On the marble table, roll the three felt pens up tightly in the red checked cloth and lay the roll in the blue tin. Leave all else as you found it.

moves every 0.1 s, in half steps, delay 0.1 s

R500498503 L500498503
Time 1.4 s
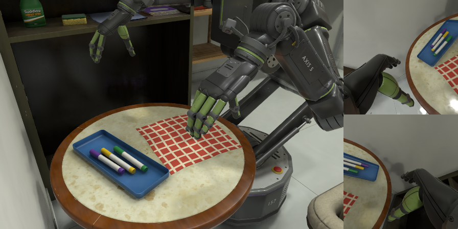C530 R453570465500600500412500453096t515488623i521606624m504606625r487607622l472604602e462541549 L522577377500600501588499547096t515512623i521394624m504394625r487393622l472396602e596580396

B498504500
B493515500
B486530500
L508498496 B480542501
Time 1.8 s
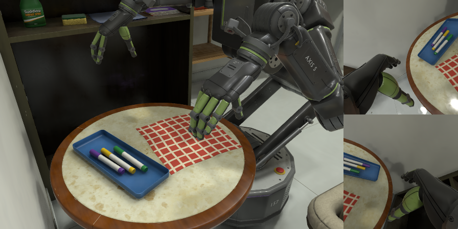C530 R455570463501600500412501453096t515488623i521606624m504606625r487607622l472604602e464541548 L524577375501600500588499547096t515512623i521394624m504394625r487393622l472396602e598581394

B477548501
B477549501
B480543501
B485533501
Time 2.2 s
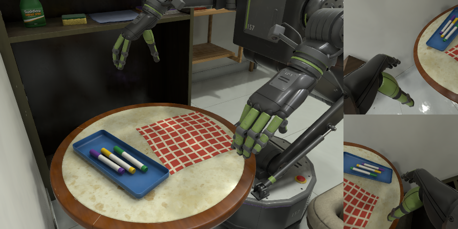C530 R476570448500600500412500453096t515488623i521606624m504606625r487607622l472604602e481541535 L544577360500600501588500548096t515512623i521394624m504394625r487393622l472396602e616580381

B492518500
hold
hold
hold
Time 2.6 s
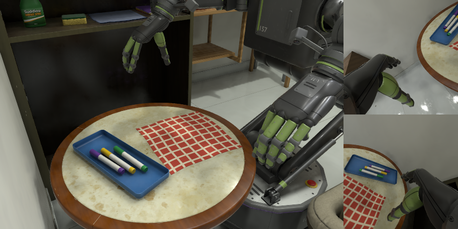C530 R481570444500600500412500453096t515488623i521606624m504606625r487607622l472604602e490541529 L550577356500600501588500548096t515512623i521394624m504394625r487393622l472396602e624580375

hold
hold
hold
hold
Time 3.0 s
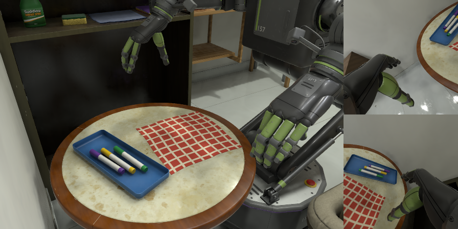C530 R481570444500600500412500453096t515488623i521606624m504606625r487607622l472604602e489541529 L550577356500600501588499548096t515512623i521394624m504394625r487393622l472396602e624580375

hold
hold
R502498501 Li501500500r500507501l500501500
Li502500500m501500500r500533498l502518507
Lm502500500r502561474l505549500
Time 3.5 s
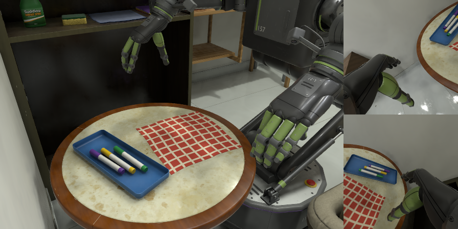C530 R481570444500600500412500453096t515488623i521606624m504606625r487607622l472604602e489541528 L550577356500600501588499548096t515512623i521394624m504394625r487395622l472396602e624580375

Li502500500r502553453l507562474
Lr504528453l505542454
Lr502506474l503515462
Lr500501492l500499483
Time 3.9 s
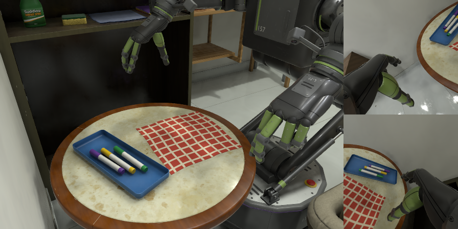C530 R481570444500600500412500453096t515488623i521606624m504606625r487607622l472604602e489541528 L550577356500600501588499548096t515512623i524395624m506394625r490459578l478462579e624580375

Lr500500495l501499494
Ll500499496
Ri501500500r500494501l500499500 Lr500500498l500500498
Ri502500500m501500500r500467498l502482507 Lr500500499l500500499
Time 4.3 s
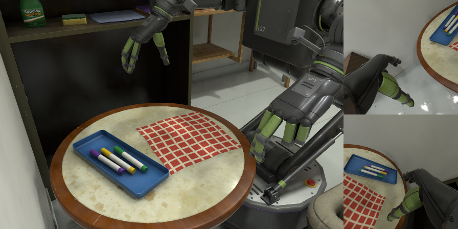C530 R481570444500600500412500453096t515488623i521606624m504606625r487607622l472604602e489541528 L550577356500600501588499548096t515512623i524395624m506394625r490460567l479461561e624580375

Rm502500500r502439474l505451500
Ri502500500m502500500r502446453l507438474
Rr504472453l505458452
Rl503486463
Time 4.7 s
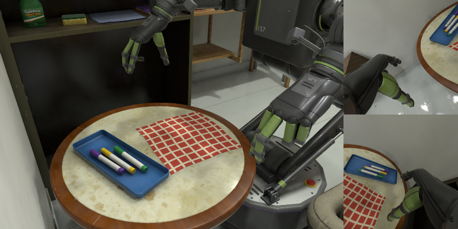C530 R481570444500600500412500453096t515488623i523605624m506606625r489546596l476552601e489541528 L550577356500600501588499548096t515512623i524395624m506394625r490460567l479461560e624580375

Rr500499492l500502483
Rr500500498l500501496
Rr500500496l501500496e500490500
Re499462509 Le504496501
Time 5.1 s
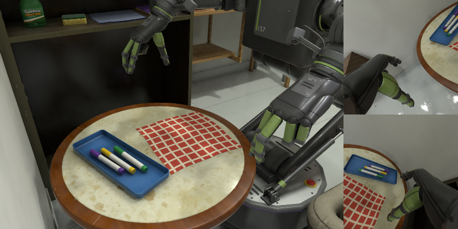C530 R481570444500600500412500453096t515488623i524605624m506606625r490540570l478539562e489541528 L550577356500600501588499548096t515512623i524395624m506394625r490460567l479461560e624580375

Re499440512
Re502436511
R500498503500500500500e506432509
Re509434509
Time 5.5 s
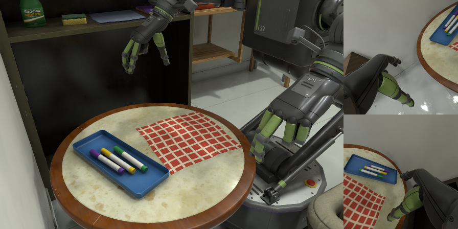C530 R481570443500600500412500453096t515488623i524605624m506606625r490540567l479539559e489530530 L550577356500600501588499548096t515512623i524395624m506394625r490460567l479461560e625580375

Re512434504
R500498503e516434499
R500498503e520432497
Re520444497
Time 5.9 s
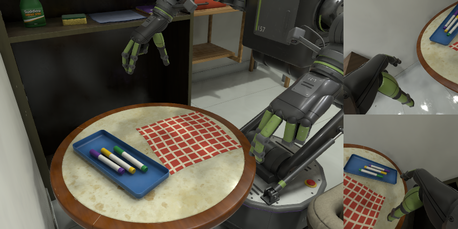C530 R481570443500600500412500453096t515488623i524605624m506606625r490540567l479539559e492516531 L550577356500600501588499548096t515512623i524395624m506394625r490460567l479461560e624580375

hold
R500498503
hold
hold
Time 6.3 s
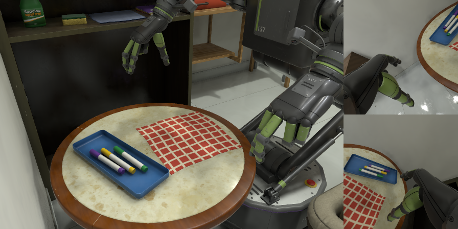C530 R481570443500600500412500453096t515488623i524605624m506606625r490540567l479539559e494509531 L550577356500600501588499548096t515512623i524395624m506394625r490460567l479461560e624580375

hold
R496506509500492500500t500510501i500486501m500489500 L477504515500498500500t500490501i500514501m500511500e496490495
R488514516500482500500t500512501i500485501m500488500 L452512529500494500500t500488501i500515501m500512500e480490493
R484522523500476500500t500514501i500488500m500488500 L434518541500492500500t500486501i500512500m500512500
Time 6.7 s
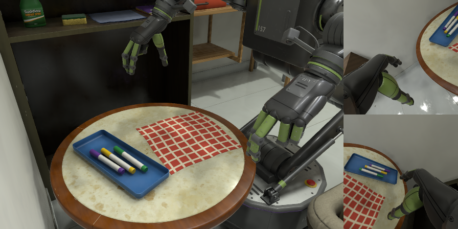C530 R480571444500600500414500449090t515494624i524596626m506600625r490540567l479539559e494509532 L546578358501600501587499549089t515506624i524404626m506400625r490460567l479461560e624579375

R482526524500474500500t500512500i500489500m500488500 L423522548499492502500t500490500m500510500
R481524523500472500500t500512500i500488500m500488500 L419524550499490502500t500495500i500504500m500505500
R482526524500470500500t500512500i500488500m500488500 L419524550500490500500t500499500i500501500m501500500
R482526524500470500500t500511500i500489500m500488500 L418524552500490500500t500493500i500505500m500503500r500500499l500500499
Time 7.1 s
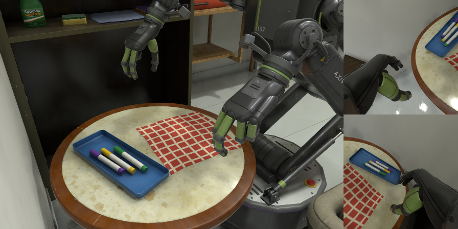C530 R476577449500600500426501433058t515509624i524581626m506584625r490540567l479539559e492514540 L530584368500600501584499555069t515495624i524412625m506411625r490460567l479461560e611581376

R482526524500470500500t500510500i500495500m500489500 L418522552499490502500t500499500i500501500m500501500l501500500
R481524523498472499500t500508500i500496500m500495500 L418522549499492502500t500492500i500504500m500505500r500500499l500500499
R481526526498472499500t500503500i500498500m500496500 L418524549499492502500t500502500i500499500m500501500r500499500l500500501
R482526524500470500500t500499500m500499500 L419524550499490502500t500502500
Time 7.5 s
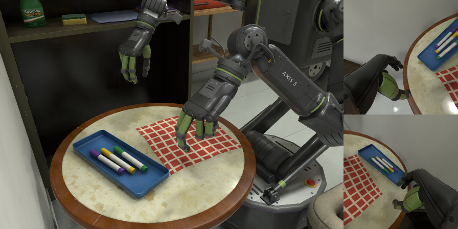C530 R472583454501600500442500418037t515521625i524573626m506573625r490540567l479539559e491519548 L511589378501600501580499560060t515490625i524415625m506414625r490460566l479461559e595584383

R482526524499470502500t500505499i499496499m500495499r500501498e501516523 L419524550499490502500i500498500r500500501
R481526523499470502500t500501500i500499500m500499500r500501500e500518520 L418524549499492502500
R482524522500472500500t500501500 L420524549500492500500
R487520518500476500500 L420522549500490500500
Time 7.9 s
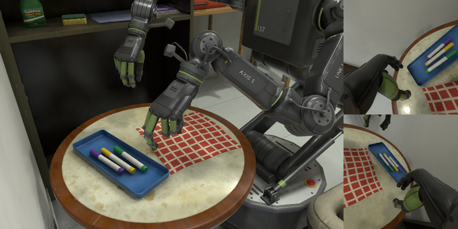C530 R467589459500600500462500408032t515523624i524570625m506570625r490540566l479539559e491524553 L493595389500600500575500566065t515493625i524414625m506413625r490460566l479461560e579583392

R495510511i500501500m500501500 L424522547499490502500e444472533
R499500504500496500500 L455512529e469476512
L488502506
R504498498
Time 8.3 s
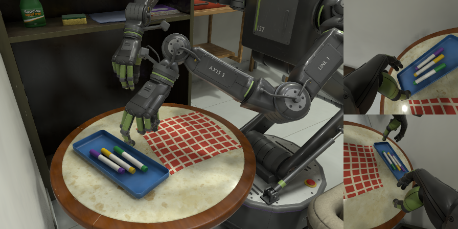C530 R466591461500600500470500405034t515523624i524571625m506571625r490540566l479539559e491527556 L480599397501600500572500570065t515493624i524414625m506413625r490460567l479461560e568579399

hold
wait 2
R503496500 L503496500
hold
hold
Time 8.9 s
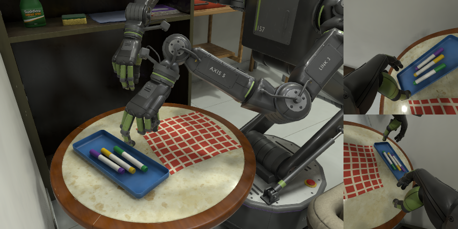C530 R466591461500600500470500405034t515523624i524571625m506571625r490540566l479539559e491527555 L481599397500600500572500569065t515493624i524414625m506413625r490460567l479461560e568579399

R503496500
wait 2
L489510505500498500500t500502500i500498500m500498500
L476522510
L471528513500498500500
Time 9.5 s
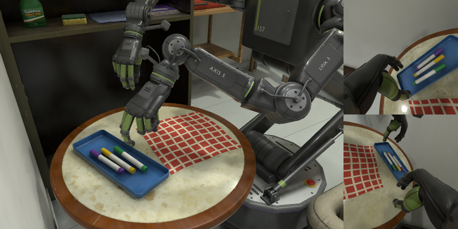C530 R466591461500600500470500405034t515523624i524571625m506571625r490540566l479539559e491527555 L480600397500600500571500570065t515493625i524413625m506413625r490460567l479461560e568579400

L471528513500496500500
L471528513
L469528512500498503500
L470528511500496503500
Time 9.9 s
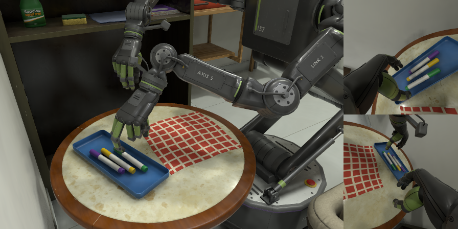C530 R466591461500600500470500405034t515523624i524571625m506571625r490540566l479539559e491527555 L473606400501600500570499571068t515495625i524412625m506412625r490460567l479461560e563578405

L471528513
L471528513499498502500
L471528513499498502500
L475524511500498500500e476476520
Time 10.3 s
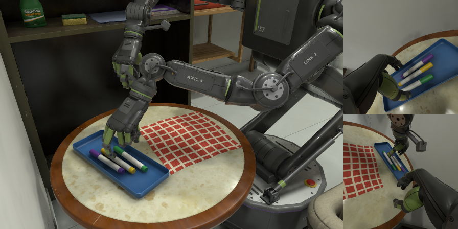C530 R466591461500600500470500405034t515523624i524571625m506571625r490540566l479539559e491527555 L466613403500600500569500573068t515495625i524412625m506412625r490460567l479461560e559576411

L479520509500498500500e478474514
L488508503e487484508
Le496496505
hold
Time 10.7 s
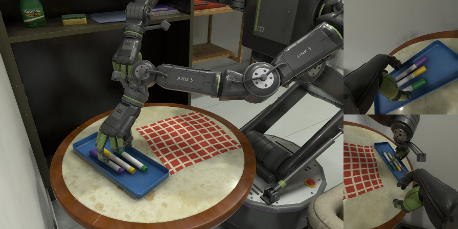C530 R466591461500600500470500405034t515523624i524571625m506571625r490540566l479539559e491527555 L461618405500600500568500574068t515495625i524412625m506412625r490460567l479461560e555572415

hold
L503500500
L503506500
L503514500
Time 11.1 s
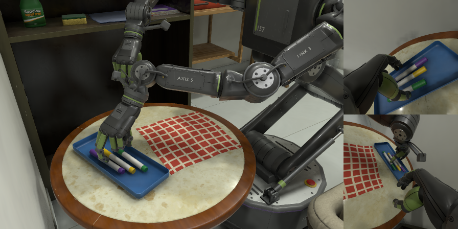C530 R466591461500600500470500405034t515523624i524571625m506571625r490540566l479539559e491527555 L461618405500600500568500574068t515495625i524412625m506412625r490460567l479461560e555572415

L502520501
L502522501
L503522500
L501518498
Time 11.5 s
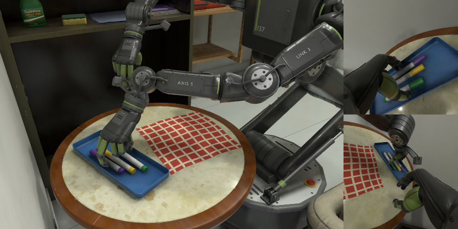C530 R466591461500600500470500405034t515523624i524571625m506571625r490540566l479539559e491527555 L461623405500600500568500574068t515495625i524412625m506412625r490460567l479461560e555573416

L501512498
L503510500
Lm501499500
hold
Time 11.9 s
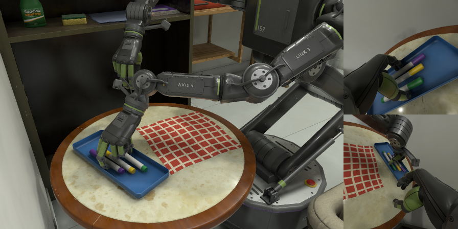C530 R466591461500600500470500405034t515523624i524571625m506571625r490540566l479539559e491527555 L461624405499600499568501574068t515495625i524412625m506412625r490460567l479461560e555574417

hold
L506502499t500488500i500512500m501511501
L506498499m501512501
L503498500t500489500i500512500m500512500e497490493
Lt500490500i500512500m500512500e497486490
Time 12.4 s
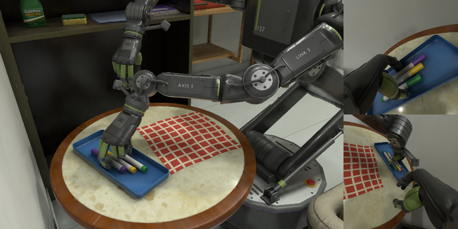C530 R466591461500600500470500405034t515523624i524571625m506571625r490540566l479539559e491527555 L461625405500600499568501574051t515486625i524421626m507421626r490460567l479461560e555574417

L503494500t500494500i500505500m500506500
Lt500499499i499501499m500501499r500500499l500500499
Lt501493498i499501499m500501498r500500498l500500498e497492493
Lt501488498i499504499m499504498r500500497l501500497
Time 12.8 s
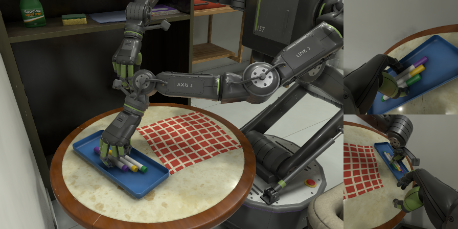C530 R466591461500600500470500405034t515523624i524571625m506571625r490540566l479539559e491527555 L461624405500600500568500574043t515485625i524426626m507427626r490460566l478461560e555573415

Lt501487498i500506499m499505498r500500497
Lt501487498i499508499m500507498r500500497l501499497e498490496
Lr500500497
Li499507499r500500497l500500498
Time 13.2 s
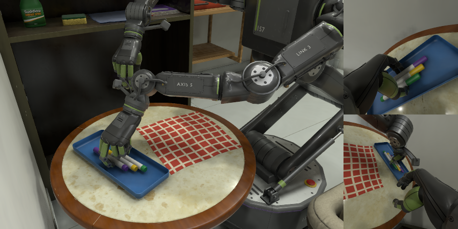C530 R466591461500600500470500405034t515523624i524571625m506571625r490540566l479539559e491527555 L461624405500600500568500574042t515483624i524426625m506427625r490460563l479461556e555571414

Lr500500497l500500498
Lr500500497l500500498
Lr500499497l500499498
Ll500499498
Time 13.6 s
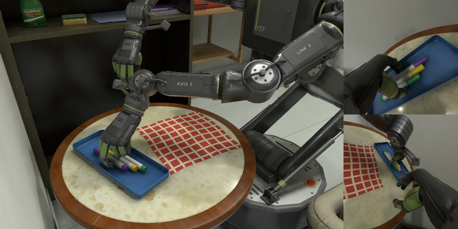C530 R466591461500600500470500405034t515523624i524571625m506571625r490540566l479539559e491527555 L461624405500600500568500574041t515483624i523426625m507427625r491460559l479460554e555571413

Lt500487498i500507499
Lr499499499l500499499
L503492500l500499499
L503472500t501487498r499499499
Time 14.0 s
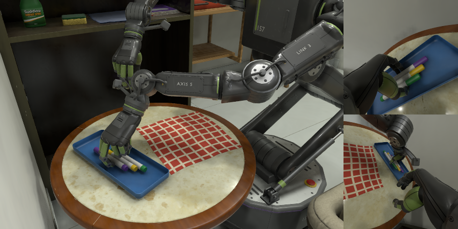C530 R466591461500600500470500405034t515523624i524571625m506571625r490540566l479539559e491527555 L461624405500600500568500574041t515483624i524426625m507427625r490459557l478459552e555571413

L504450501r500498499e501484481
L522448511500504500500e513494465
L545462523500508500500
L568480539500514500500
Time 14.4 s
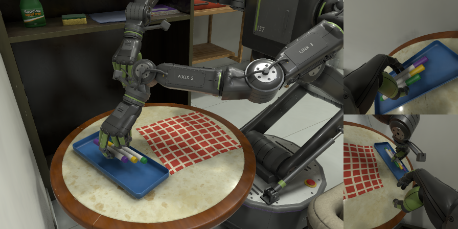C530 R466591461500600500470500405034t515523624i524571625m506571625r490540566l479539559e491527555 L463616406500600500569500573041t515483624i524426625m507427625r490457556l478458551e556569409

L584494548501518498500
L590502553501520498500
L590504553501520498500e556532464
L590504553502522497500t502487498e552526466
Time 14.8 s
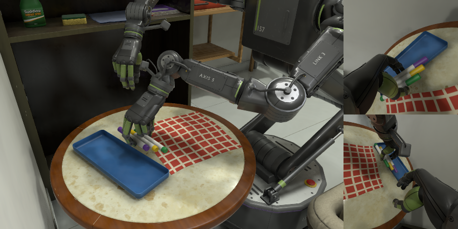C530 R466591461500600500470500405034t515523624i524571625m506571625r490540566l479539559e491527555 L479614416500600500577500564041t515483624i524426625m507427625r490457556l478458551e567578399

L589502552502520497500e549524474
L579506547501518498500e543524482
L566512538501514498500
L546524526501510498500m499506499
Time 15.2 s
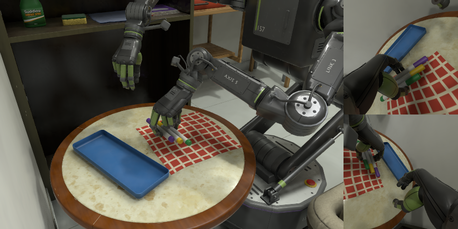C530 R466591461500600500470500405034t515523624i524571625m506571625r490540566l479539559e491527555 L497615427500600501585500552041t515483624i524426625m507427625r490457556l478458551e578583393

L524532515
L513538507
L506536502t501487498
L503520500
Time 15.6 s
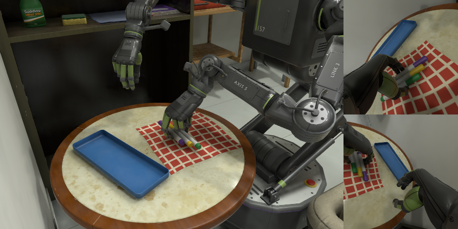C530 R466591461500600500470500405034t515523624i524571625m506571625r490540566l479539559e491527555 L504622430501600501588499548041t515483624i524426625m506427625r490457556l478458551e583587393

L502504501
hold
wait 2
Lt500493499i499504499m500503499
Lt500501500i500501500m500501500
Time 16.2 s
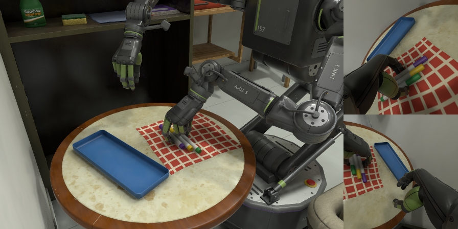C530 R466591461500600500470500405034t515523624i524571625m506571625r490540566l479539559e491527555 L504625431501600501588499548042t515483624i524426625m506427625r490457556l478458551e584589394

Lt500502500i500498500m500498500
Lt500504500i500495500m500495500
Lt500504500i500493500m500492500r500501502l500501501
Lt500502500m500494500r500503503l501503503
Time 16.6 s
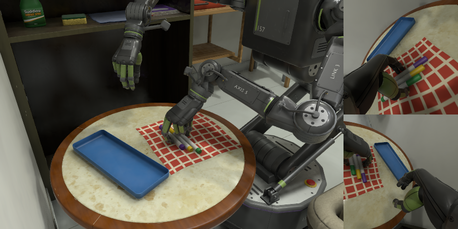C530 R466591461500600500470500405034t515523624i524571625m506571625r490540566l479539559e491527555 L504624431501600501588499548049t515487624i524423625m506423625r490457556l478458551e584589394

Lm500497500r500501505l500501504
Lt500499500r500501503l500501503
R504504495 L501486498r500500502l500499504
R509516487 L501464498r500499504
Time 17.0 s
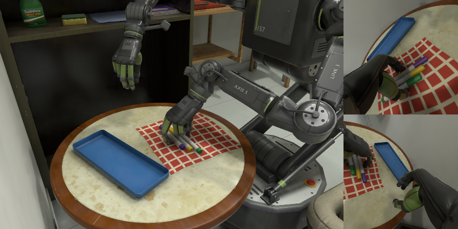C530 R466591461500600500470500405034t515523624i524571625m506571625r490540566l479539559e491527555 L504624431501600501588499548054t515488624i524419625m506419625r490459561l478460555e584589394

R511522481500498500500 L501454496500506500500t500494500i500505500m500505500r500501505l501501504
R509520484500494500500 L500462490500516500500t500495500
R504510491 L500480490500516500500t500495500i500505500m500505500r500501502
R502502497499498502500 L499490494t500496500i500505500m500505500
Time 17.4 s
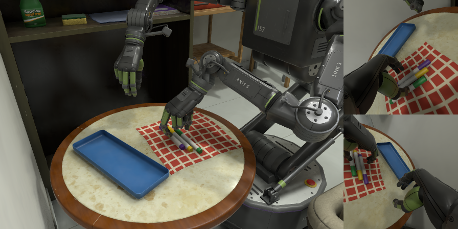C530 R468596458500600500472500404034t515523624i524571625m506571625r490540566l479539559e490529552 L504617429501600501591499542045t515483624i524423626m506423625r490460566l479461559e583586391

L501496498500502500500i500505500m500505500
Lt500496500
hold
R503498500
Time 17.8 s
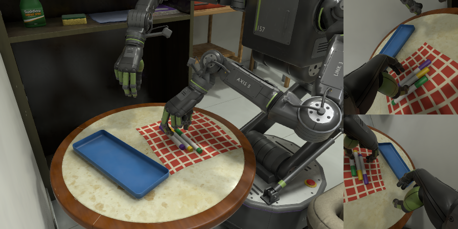C530 R468596458500600499472499404034t515523624i524571625m506571625r490540566l479539559e490529552 L504616429501600501592499540036t515479624i524428626m506428625r490460566l479461560e584585390

R505498496500502497500
R510496493496506492500e500498497
R517494487491510486500
R523492482487514481500
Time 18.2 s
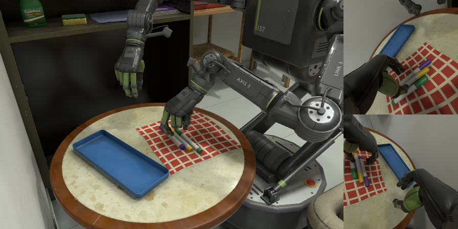C530 R469596456504600497470498405034t515523624i524571625m506571625r490540566l479539559e490529552 L504616429501600501592499540034t515478624i524429625m506429625r490460566l479461560e584585390

R529492477484518474500
R534486473481520469500
R538482471476524461500
R539476466475530452500
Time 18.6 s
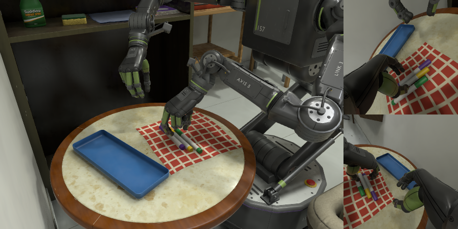C530 R476594450523596482456494410034t515523624i524571625m506571625r490540566l479539559e490532552 L504616429501600501592499540034t515478624i524429625m506429625r490460566l479461560e584585390

R539468464474532447500e501514506
R537462463473534441500
R533456465471538435500
R527448465469540426500
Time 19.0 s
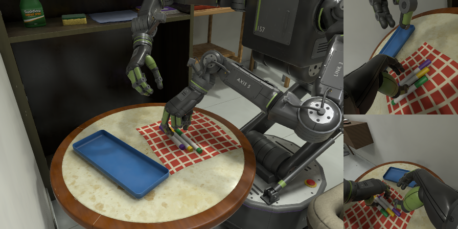C530 R485586442551573455434501425034t515523624i524571625m506571625r490540566l479539559e490535554 L504616429501600501592499540034t515478624i524429625m506429625r490460566l479461560e584585390

R517442470471542420500
R506438475470542415500
R497436480470542409500
R484440488470542402500
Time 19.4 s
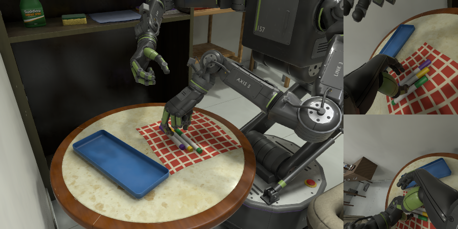C530 R488572434562522425423531445034t515523624i524571625m506571625r490540566l479539559e491541556 L504616429501600501592499540034t515478624i524429625m506429625r490460566l479461560e584585390

R470444498468542398500
R455450507467544392500
R447460516468542388500
R435474525465540384500e513540519
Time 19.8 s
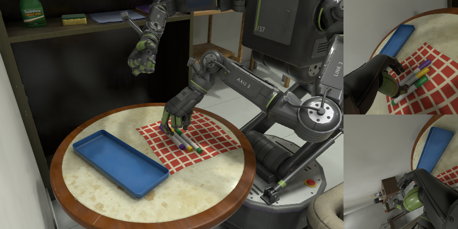C530 R478558434528463411449572454034t515523624i524571625m506571625r490540566l479539559e492548560 L504616429501600501592499540034t515478624i524429625m506429625r490460566l479461560e584585390

R425492535461542376500e514540518
R418512545459544369500e514538518
R417538554458544366500e517540517 Le498496496
R426558555458542371500e518542516
